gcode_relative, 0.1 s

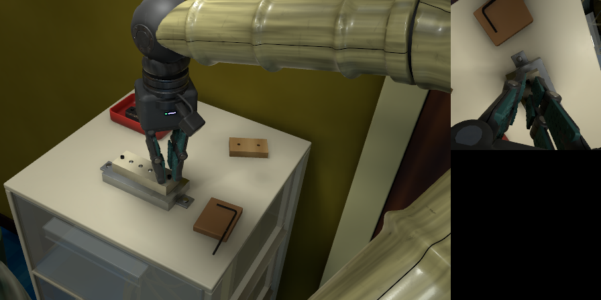R 507 6 935, 0 0 -100, -73 69 0, 13. Camera 15 -325 1446, 71 33 -63, 47 -88 7

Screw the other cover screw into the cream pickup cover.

G91 G1 X-3.3 Y1.1 Z0.4 A0.1 B0.2 C12.3 S13.0
